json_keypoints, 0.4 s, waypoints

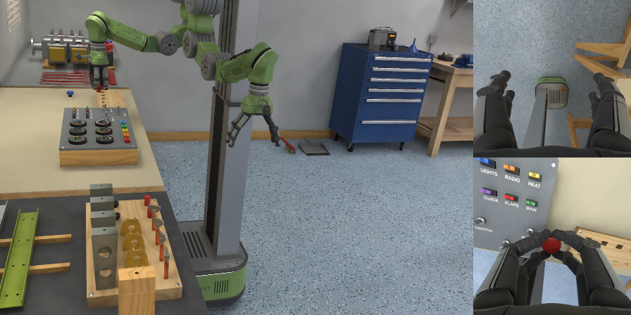R 439 -77 155, 0 -1 -100, 26 -97 1, 0, tips 19 -8 145, 18 8 145, -18 7 145, -18 -9 146. L 4 633 168, 0 0 -100, 100 -3 0, 126, tips 18 74 147, 18 -74 147, -18 -74 147, -18 74 147. Base. Camera 486 1888 647, -30 -88 -37, -95 29 9
{"right": {"points": [438.3, -75.9, 274.6, 436.1, -67.3, 154.5, 441.4, -86.9, 154.7], "thumb": [19.3, -8.4, 144.5], "index": [18.4, 7.9, 145.0], "middle": [-18.4, 6.5, 144.7], "ring": [-18.4, -9.2, 145.6]}, "left": {"points": [4.0, 632.9, 288.2, 77.2, 631.2, 168.3, -68.8, 635.0, 168.1], "thumb": [18.4, 74.0, 146.6], "index": [18.4, -74.1, 146.5], "middle": [-18.4, -74.1, 146.5], "ring": [-18.4, 74.1, 146.5]}, "base": [0.0, 0.0, 0.000]}

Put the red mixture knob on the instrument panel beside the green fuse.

{"right": {"points": [418.5, -25.3, 267.2, 414.4, -16.6, 147.2, 422.2, -35.0, 147.2], "thumb": [18.2, -1.9, 141.5], "index": [18.4, -5.0, 139.0], "middle": [-18.4, -4.7, 139.5], "ring": [-18.4, 5.4, 138.7]}, "left": {"points": [3.7, 632.9, 288.2, 77.1, 631.2, 168.5, -68.9, 634.9, 167.9]}, "base": [-0.1, -0.1, 0.000]}
